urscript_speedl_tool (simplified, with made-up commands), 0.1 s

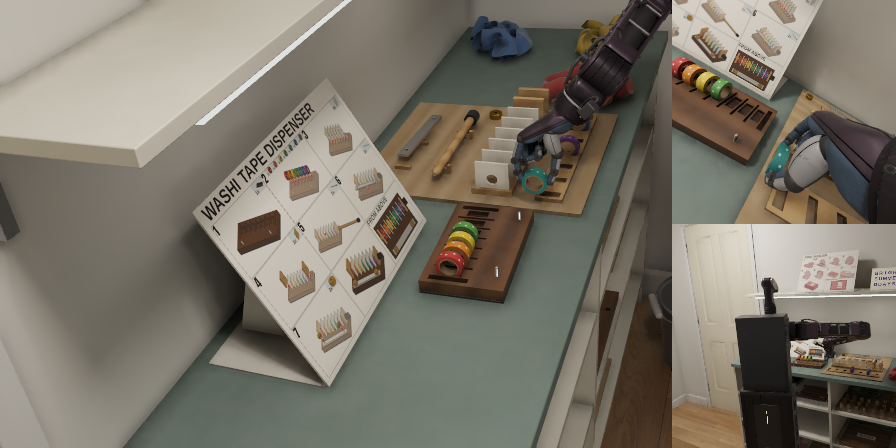R 237 721 1225, -11 96 -24, -91 0 41, 23, tips 12 14 105, 12 63 105, 5 38 53, -8 35 48, -18 34 44. Base. Camera 785, -7 53 85, 99 14 0

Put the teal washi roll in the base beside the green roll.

speedl(in_tool([0.179, 0.118, 0.040, 0.04, -0.29, -0.04]), a=5)
rq_move(230)
set_thumb([0.000, 0.000, 0.000])
set_index([0.000, 0.000, 0.000])
set_middle([0.000, 0.000, 0.000])
set_ring([0.000, 0.000, 0.000])
set_little([0.000, 0.000, 0.000])
set_base([0.000, 0.000, 0.00])
